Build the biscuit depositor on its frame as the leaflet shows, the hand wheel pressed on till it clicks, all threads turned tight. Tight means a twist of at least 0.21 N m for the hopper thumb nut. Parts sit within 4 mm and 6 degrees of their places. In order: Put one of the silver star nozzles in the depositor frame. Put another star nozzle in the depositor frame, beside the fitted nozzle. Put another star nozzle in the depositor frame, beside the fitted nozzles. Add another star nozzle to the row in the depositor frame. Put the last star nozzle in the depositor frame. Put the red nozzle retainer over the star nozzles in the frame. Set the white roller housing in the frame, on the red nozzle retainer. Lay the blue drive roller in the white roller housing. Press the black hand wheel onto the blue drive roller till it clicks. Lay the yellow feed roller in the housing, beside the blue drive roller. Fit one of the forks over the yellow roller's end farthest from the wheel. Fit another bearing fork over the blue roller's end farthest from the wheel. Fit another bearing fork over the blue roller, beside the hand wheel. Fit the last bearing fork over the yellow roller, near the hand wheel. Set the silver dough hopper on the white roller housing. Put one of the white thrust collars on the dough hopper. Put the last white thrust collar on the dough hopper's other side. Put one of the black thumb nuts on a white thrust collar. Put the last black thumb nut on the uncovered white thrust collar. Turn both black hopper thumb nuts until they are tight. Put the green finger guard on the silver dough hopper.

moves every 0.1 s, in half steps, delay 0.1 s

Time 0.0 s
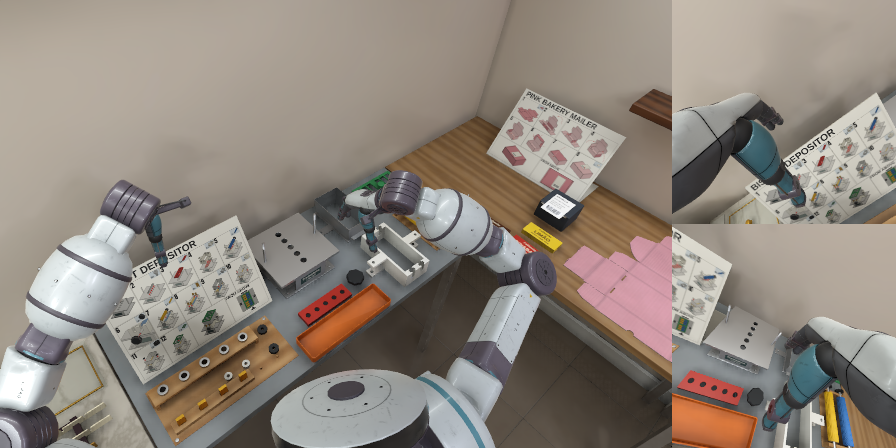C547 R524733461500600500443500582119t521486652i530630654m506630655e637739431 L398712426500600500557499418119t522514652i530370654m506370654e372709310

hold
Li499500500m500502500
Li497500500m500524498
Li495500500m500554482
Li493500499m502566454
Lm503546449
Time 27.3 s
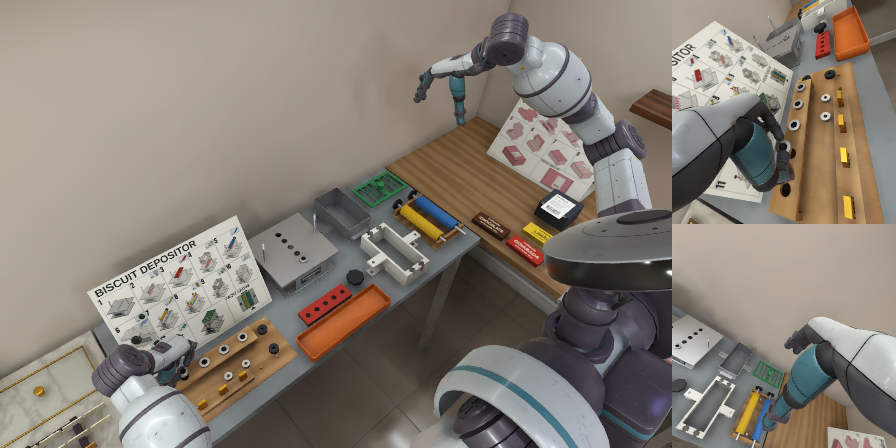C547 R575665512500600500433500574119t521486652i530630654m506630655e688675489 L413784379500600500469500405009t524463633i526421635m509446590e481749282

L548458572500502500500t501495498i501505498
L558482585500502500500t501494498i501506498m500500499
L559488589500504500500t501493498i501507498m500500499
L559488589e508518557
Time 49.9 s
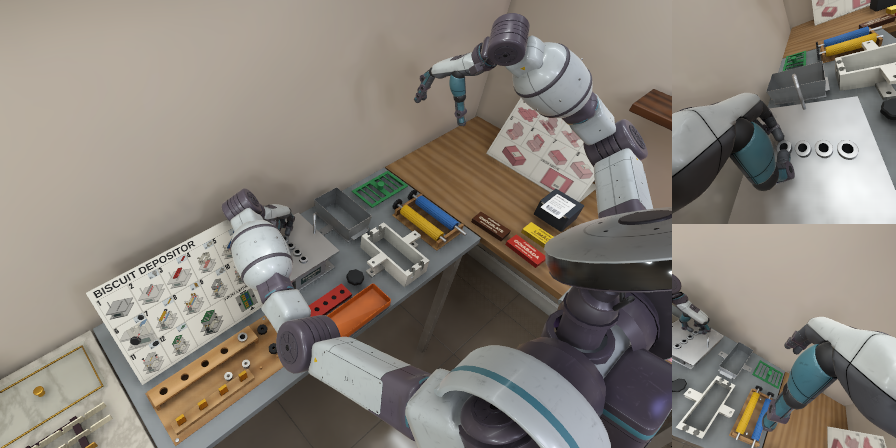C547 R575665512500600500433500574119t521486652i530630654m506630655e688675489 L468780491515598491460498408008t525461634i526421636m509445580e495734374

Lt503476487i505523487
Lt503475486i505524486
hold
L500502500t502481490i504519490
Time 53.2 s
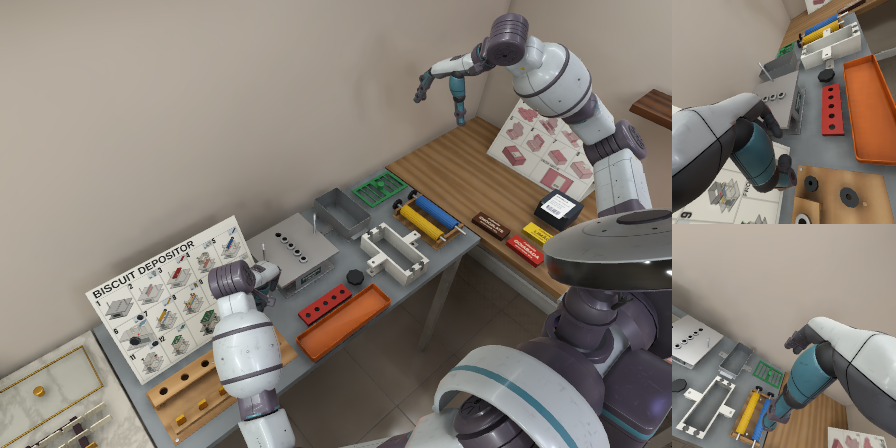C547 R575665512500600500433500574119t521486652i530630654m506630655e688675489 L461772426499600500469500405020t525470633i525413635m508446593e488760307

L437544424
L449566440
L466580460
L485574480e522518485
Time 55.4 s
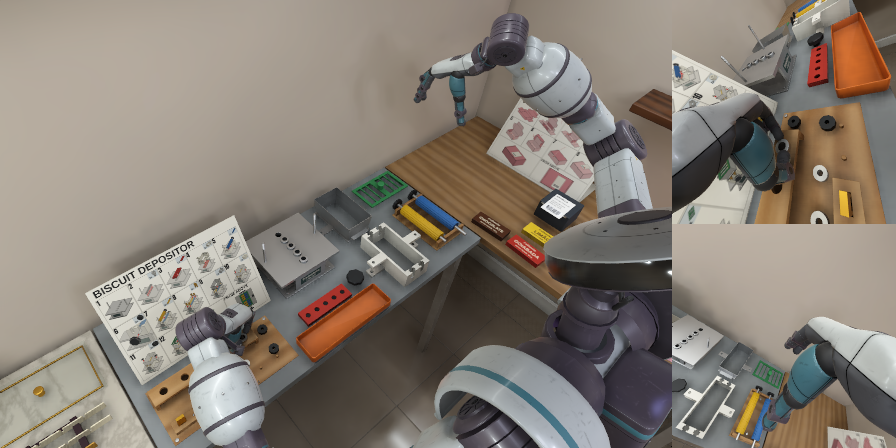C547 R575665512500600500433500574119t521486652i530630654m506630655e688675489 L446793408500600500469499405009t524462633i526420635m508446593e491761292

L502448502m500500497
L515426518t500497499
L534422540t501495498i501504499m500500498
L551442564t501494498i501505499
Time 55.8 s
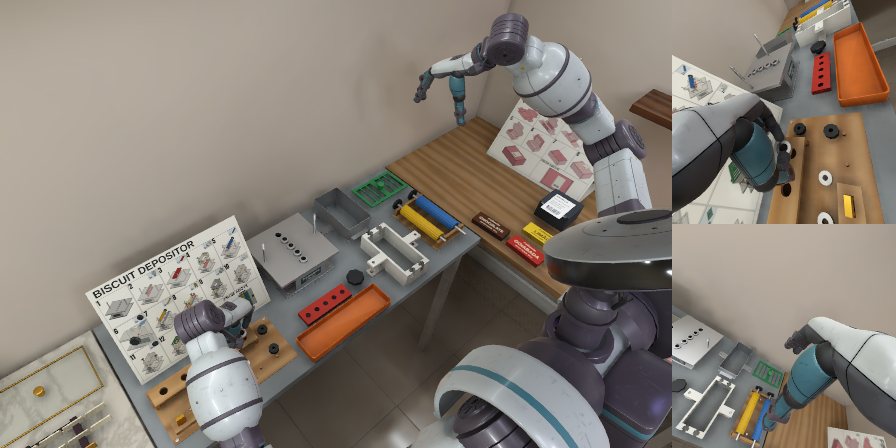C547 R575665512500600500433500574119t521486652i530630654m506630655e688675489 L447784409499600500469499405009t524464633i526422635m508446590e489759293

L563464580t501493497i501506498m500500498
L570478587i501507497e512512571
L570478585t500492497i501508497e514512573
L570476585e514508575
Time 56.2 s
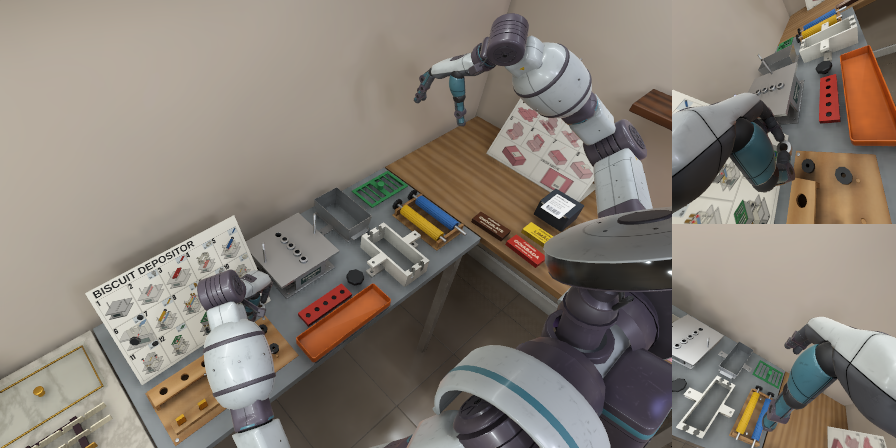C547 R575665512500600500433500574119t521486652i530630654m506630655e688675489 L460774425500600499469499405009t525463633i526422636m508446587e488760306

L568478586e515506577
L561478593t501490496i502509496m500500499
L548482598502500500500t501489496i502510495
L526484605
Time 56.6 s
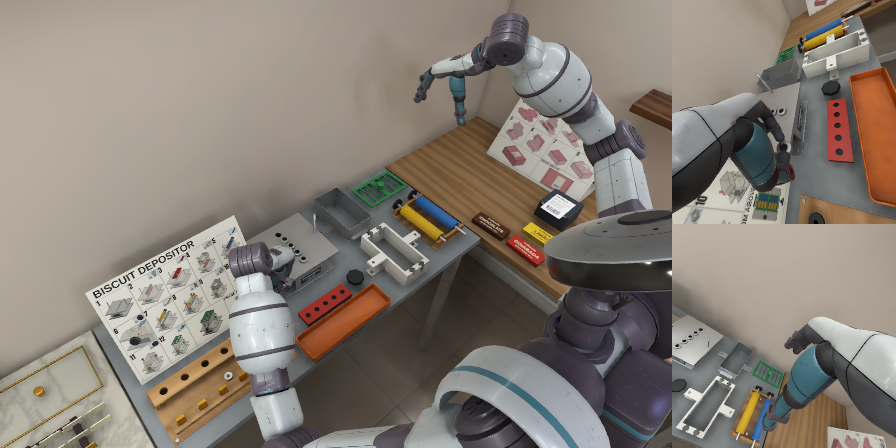C547 R575665512500600500433500574119t521486652i530630654m506630655e688675489 L475769446500600499469499405009t524463633i527422636m508446587e492760328

L507486610502498500500t501488495i501511494m500500499
L487490609502496500500
L470494605502496502500t501487494i502512494m500500499
L457496603502496502500
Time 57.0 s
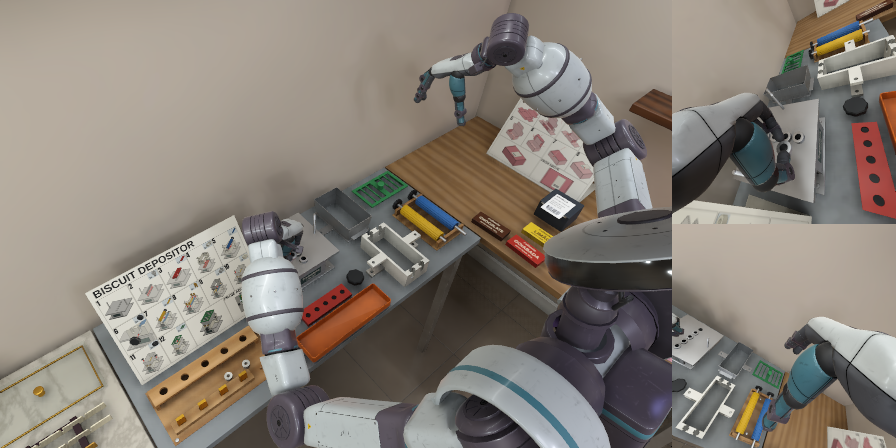C547 R575665512500600500433500574119t521486652i530630654m506630655e688675489 L476767467500600499470499405009t524463634i526422636m508446586e492754344

L451498600502494502500t502486494i503513494m500500499
L448502596502494502500
L453510587502496502500t502485493i503514493m500500499
L467524557
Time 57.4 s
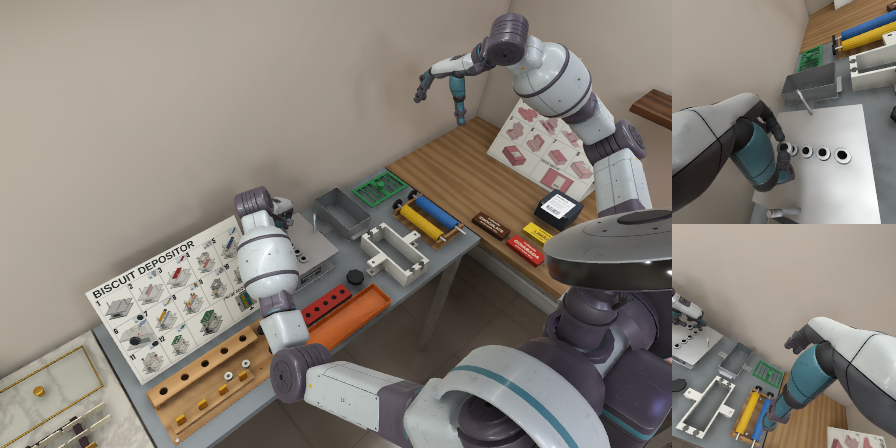C547 R575665512500600500433500574119t521486652i530630654m506630655e688675489 L467767488501600499473499404009t524463634i527422636m508446585e493742364

L483536525t502484493i502516492m500499499
L493528505502498502500
hold
L498498498t502482492i502517491m500500499
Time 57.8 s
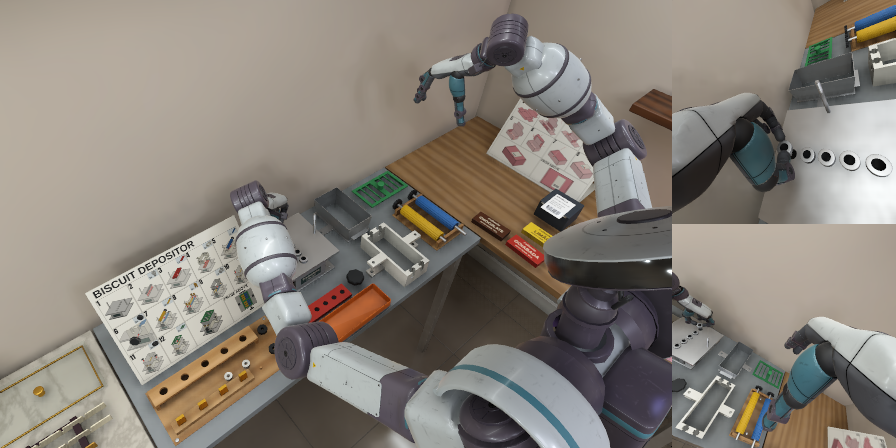C547 R575666512500600500433500574119t521486652i530630654m506630655e688675489 L463773496501600499474499403009t525463634i528422636m508445584e495737371

hold
L500504500500500502500t502481491i502518491m500500499
hold
L500502502495500495500t503480490i504519490m500500499
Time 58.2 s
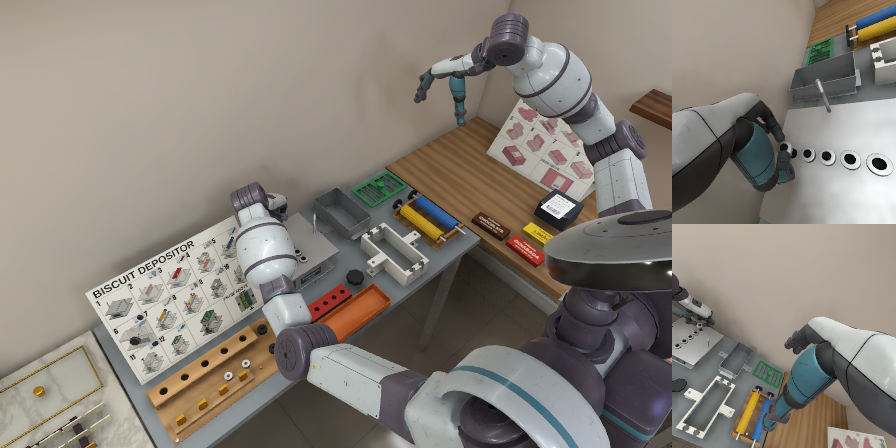C547 R575665512500600500433500574119t521486652i530630654m506630655e688675489 L462772496500600500475500403009t525463634i526422636m508445583e495737371

L499508504488500485500
L499514508488500484500t502479490i504520489m500500499
L501526508490500487500
L500534502493500493500t502478489i504521488m500500499
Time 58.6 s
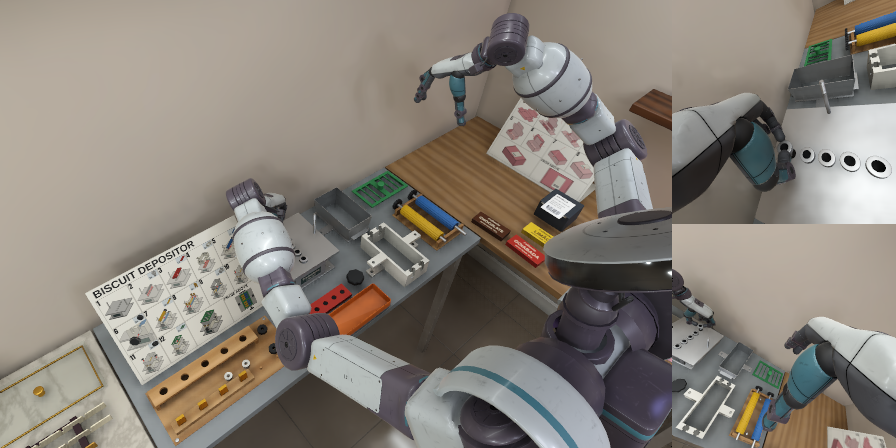C547 R575665512500600500433500574119t521486652i530630654m506630655e688675489 L462774497507600494475496403009t526463634i527422637m508445582e495732376

L500532502
L498522500t502478488i500522486m500500499
L500512500t502484492i494512494
Lt502487495i498510497m500500499
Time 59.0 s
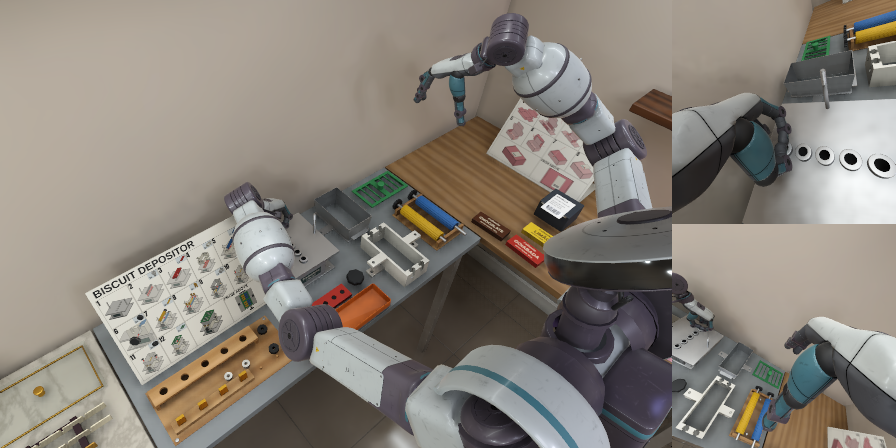C547 R575665512500600500433500574119t521486652i530630654m506630655e688675489 L463781497511599491474494404000t524450628i531436629m508445581e496730379

L500500500t500508505i497494506m500501512
Lt501505503i498498504
Lt501501502i499500503m500500510
Lt501496501i500501502
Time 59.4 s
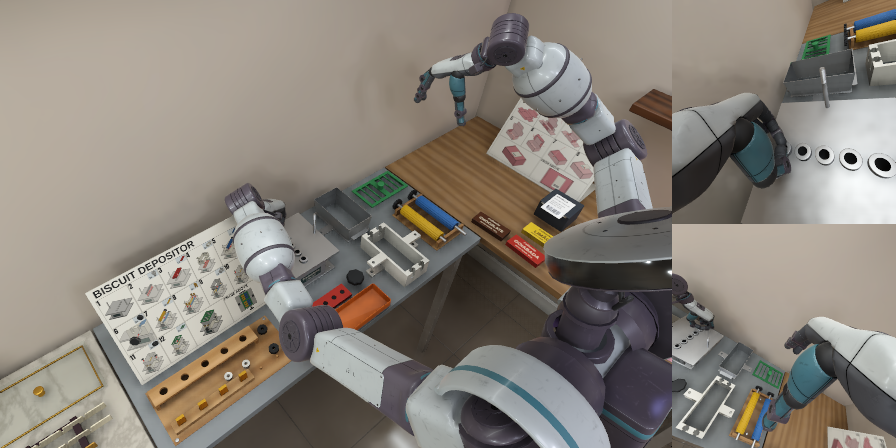C547 R575665512500600500433500574119t521486652i530630654m506630655e688675489 L463781497510599491474494404000t524454632i528434634m509446591e496730379

hold
L500502500t500499500i500501500
Lt502490495i502510495m500500497
Lt503481489i504518489m500501496
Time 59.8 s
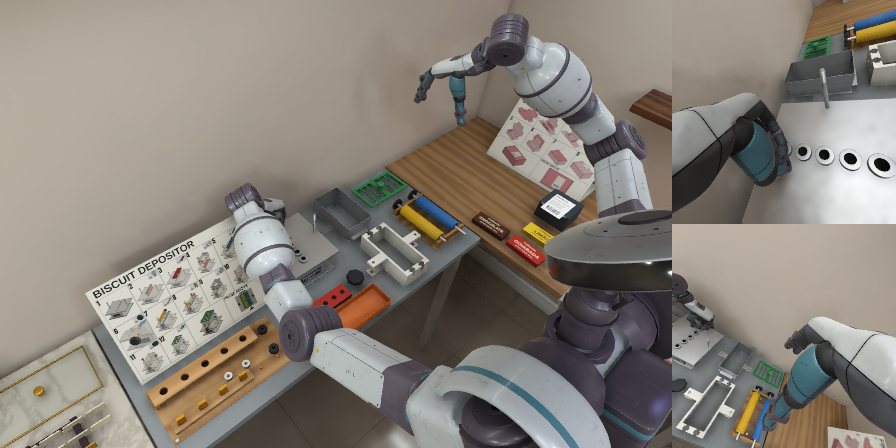C547 R575665512500600500433500574119t521486652i530630654m506630655e688675489 L463780497510599491474494404000t524452633i528435635m509446593e496730379

Lt504477486i505521485m500500496
Lt504477486i504520486m500500496
Lt504479487i504517488m500500496
Lt503485491i503512492m500500496
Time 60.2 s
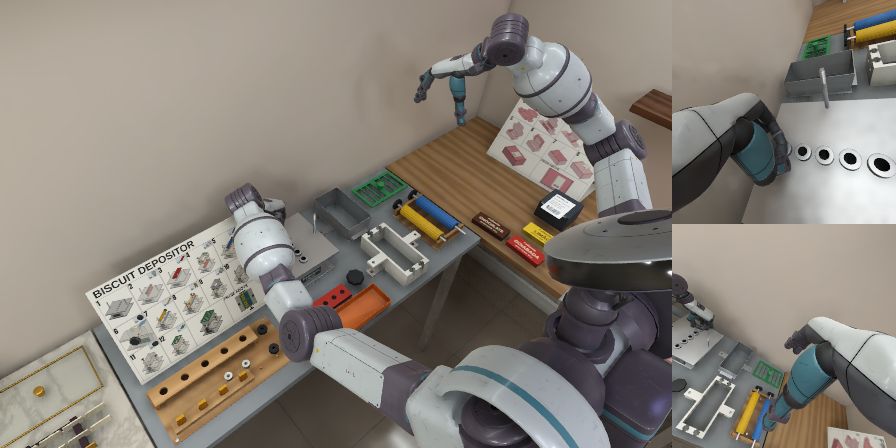C547 R575665512500600500433500574119t521486652i530630654m506630655e688675489 L463780497510599491474494404000t524450633i528437634m509446587e496731379

Lt502489493i502509494m500500496
Lt502492495i502506496m500500496
L500500500t501495496i502503497
L500482500t501499498i501498499m500500499
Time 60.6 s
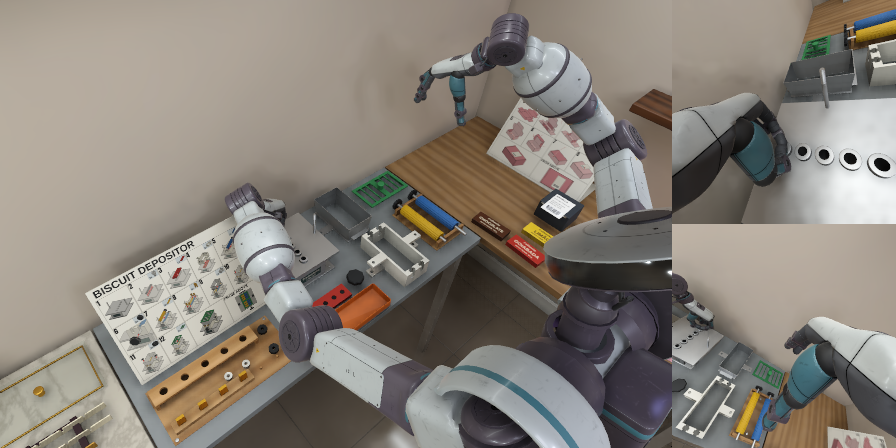C547 R575665512500600500433500574119t521486652i530630654m506630655e688675489 L463781497510599491474494404000t524451632i529437634m509446582e496731379

L501456496500498500500t500511500i499488501m500500505
L513440480500490502500t499520502i497477502m500500508
L531444459502480502500t499521502i497477502m500500508
L544466439503472504500t500513501i497487501m500499507
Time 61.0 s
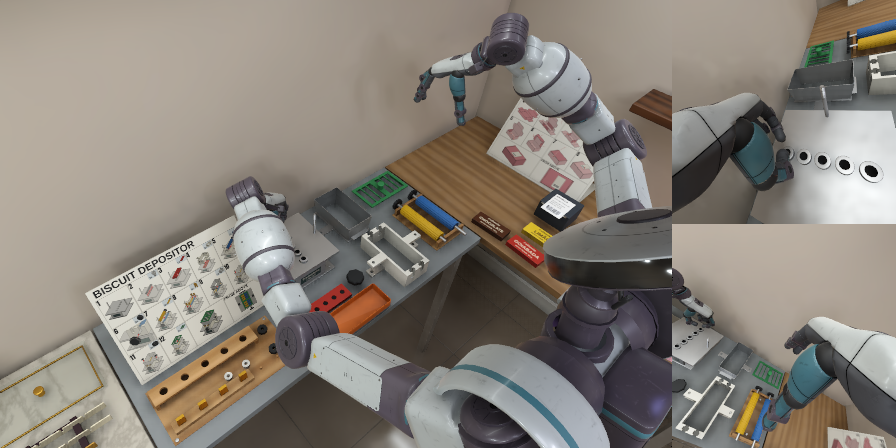C547 R575665512500600500433500574119t521486652i530630654m506630655e688675489 L466770493510599492482494402017t523468633i528415636m509446589e494736372

L551488430501466504500t500504500i498496500e495580404
L556510426501462504500i499500500e503576403
L556520424501462504500t500499500i499501500
L558520425501462504500
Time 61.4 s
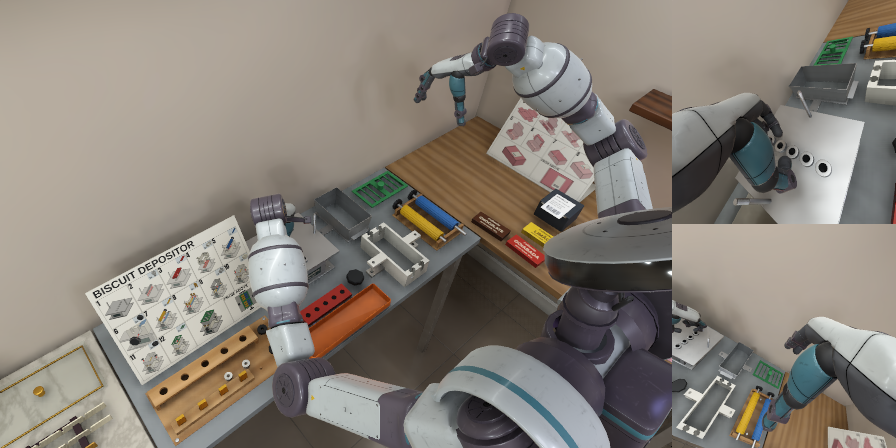C547 R575665512500600500433500574119t521486652i530630654m506630655e688675489 L475769480507600496505496400023t523472633i526411636m509445593e494749356

L558520425501462504500
L558520425501462504500i500501500
L556520424501462504500t500499500
L558520425501464504500t501498500
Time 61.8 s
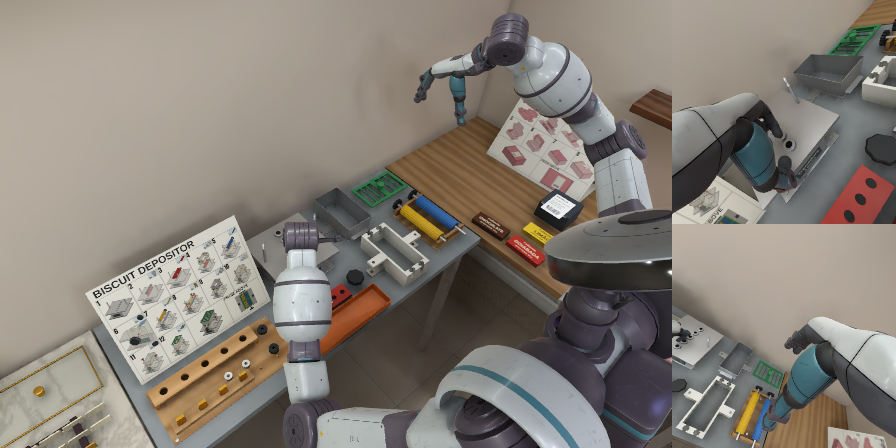C547 R575665512500600500433500574119t521486652i530630654m506630655e688675489 L489773462504600500537499407022t524472633i525413636m509445593e503767335

L558520425499464504500i500501500
L559524427499462506500
L557528430499462506500
L545536443499472504500
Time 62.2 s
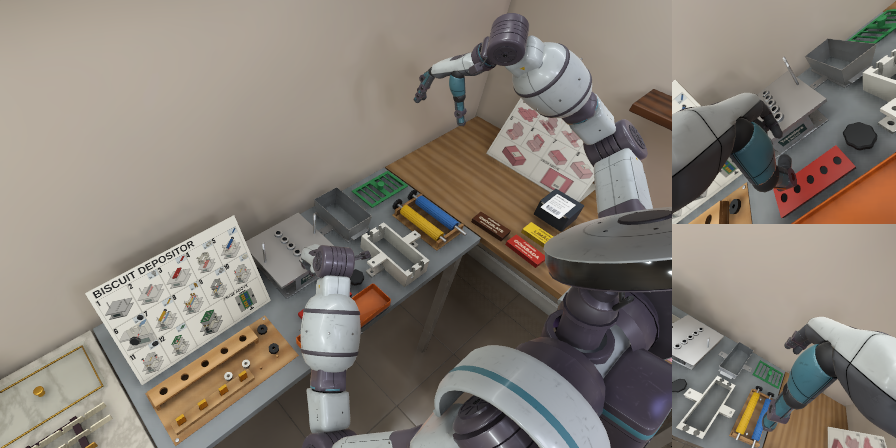C547 R575665512500600500433500574119t521486652i530630654m506630655e688675489 L501778446500600502561502421020t524470633i525413636m509445593e515777323

L524542468498484502500
L511538488
hold
L500506500
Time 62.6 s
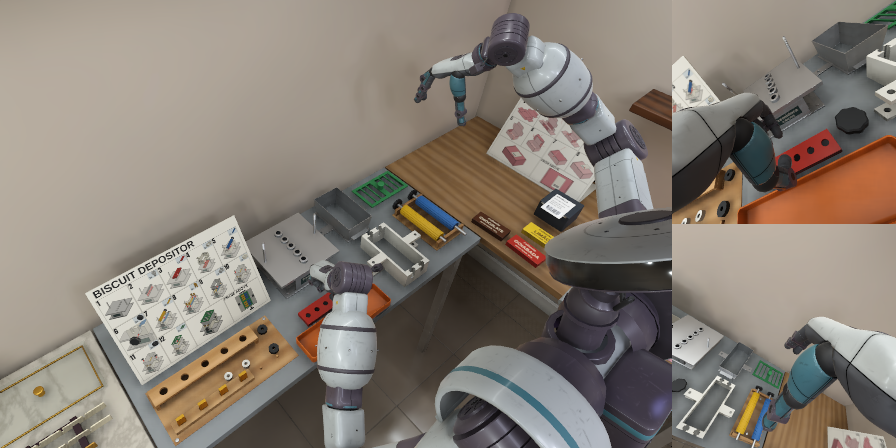C547 R575665512500600500433500574119t521486652i530630654m506630655e688675489 L505784442499600502566502425020t524470633i525413636m509445593e519780318

hold
hold
Lt500501501i500498502
Lt500507510i498490512
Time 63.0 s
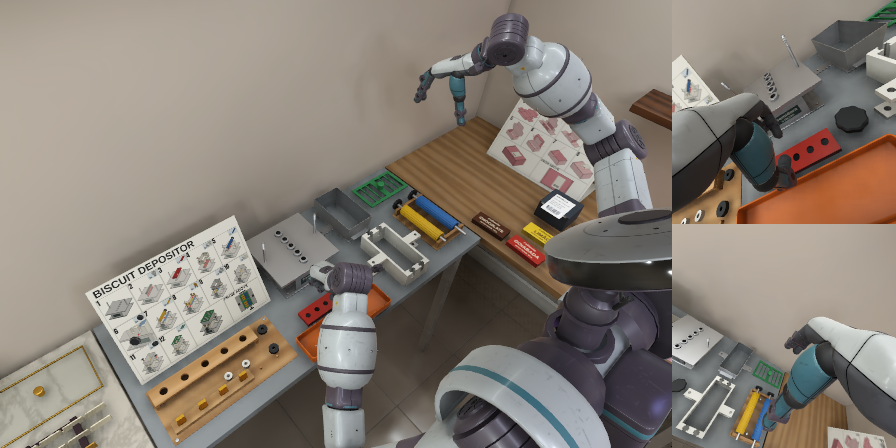C547 R575665512500600500433500574119t521486652i530630654m506630655e688675489 L504785442499600502566502425020t524470633i525413636m509445593e519780318

Lt500523519i496474518
Lt499534517i497467514
Lt500535507i499474504
Lt498521500i501487499
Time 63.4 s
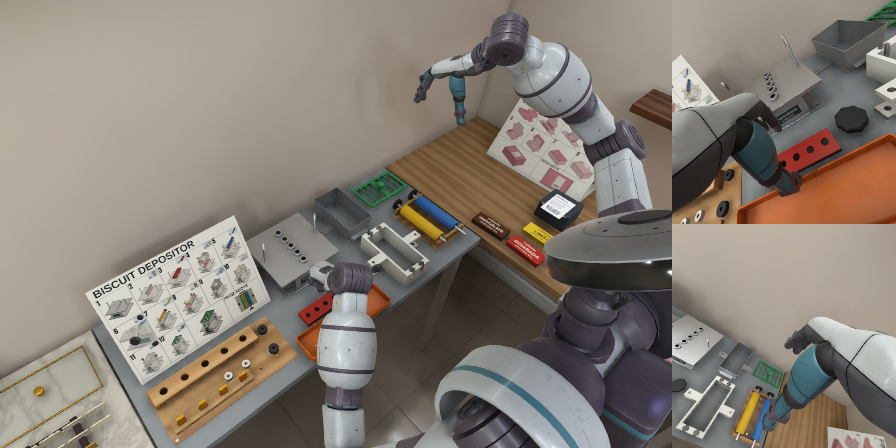C547 R575665512500600500433500574119t521486652i530630654m506630655e688675489 L504785442499600501566502425066t524499653i521380655m509445593e519780318

Lt498509498i501493498
Li500496499
hold
hold
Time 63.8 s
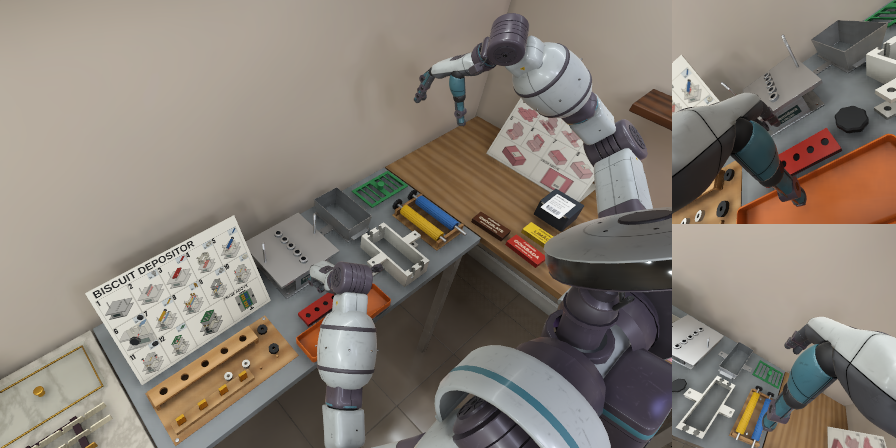C547 R575665512500600500433500574119t521486652i530630654m506630655e688675489 L504785442499600501566502425085t522513652i522370653m509445593e519780318

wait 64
Lt500492502i500509502
Lt500488502i500512502
Lt500486501i500513501
Lt500488500i500511500
